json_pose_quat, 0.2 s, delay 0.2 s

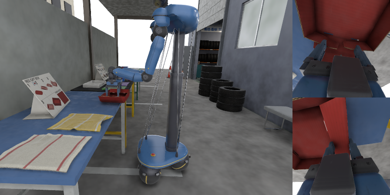R 456 -149 859, 0 5 -100, -5 -100 -5, 48. L 478 110 876, 1 0 -100, -100 4 -1, 92. Base. Camera 196 1505 1232, -2 -97 -26, -100 1 3
{"right": {"position": [0.456, -0.149, 0.859], "rotation": [0.024, -0.999, 0.025, -0.001], "gripper": 0.048}, "left": {"position": [0.478, 0.110, 0.876], "rotation": [0.003, -0.694, 0.720, -0.004], "gripper": 0.092}, "base": [0.000, 0.000, 0.000]}

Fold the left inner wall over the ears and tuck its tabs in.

{"right": {"position": [0.457, -0.149, 0.853], "rotation": [0.001, -1.000, 0.025, 0.002]}, "left": {"position": [0.478, 0.110, 0.870], "rotation": [0.000, -0.694, 0.720, -0.002], "gripper": 0.094}}
